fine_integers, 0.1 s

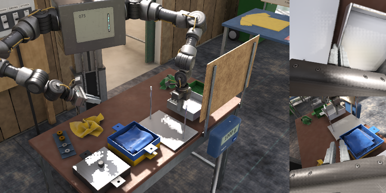R 492 -125 250, 4 88 -47, 100 -4 0, 12. L 516 326 79, 1 -1 -100, -34 94 -1, 4. Base. Camera 1642 -446 1049, -75 37 -55, 44 90 1
49219,-12542,25045,-15995,-15373,-9581,1164,51635,32607,7895,-5401,30886,-177,375,0,0,0

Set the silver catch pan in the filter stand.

49164,-12576,25061,-16003,-15389,-9574,1164,51600,32632,8466,-5392,30909,33,0,14,0,2
